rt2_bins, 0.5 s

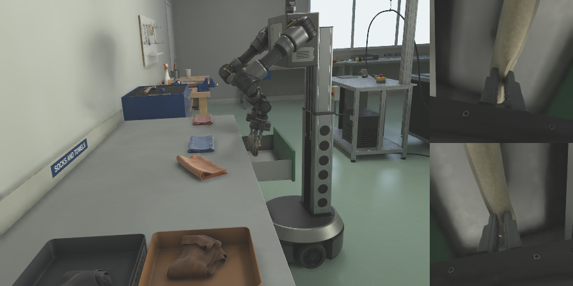R 261 -82 766, 21 3 -98, 97 -9 21, 9. L 277 93 766, 19 -8 -98, -98 9 -20, 11. Base. Camera 723 2016 1321, -10 -96 -27, -99 12 -5

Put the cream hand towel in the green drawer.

0 134 127 98 126 120 128 243 133 127 98 129 119 128 242 128 128 128
